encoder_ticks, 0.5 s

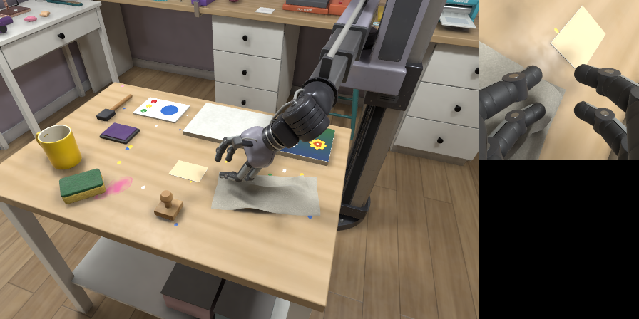R joints -85 156 147 -43 -86 129, 287 782 817, 69 1 -72, 54 -68 50, 26, tips 18 -21 147, 18 21 147, -18 21 147, -18 -21 147. Torso joints 665. Camera 72 1314 1340, 24 -71 -66, -94 -33 1
1080,156,147,1554,1067,3515,26,18,-21,147,18,21,147,-18,21,147,-18,-21,147,665

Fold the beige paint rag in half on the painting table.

1058,117,108,1561,1199,3346,26,18,-21,147,18,21,147,-18,21,147,-18,-22,147,665
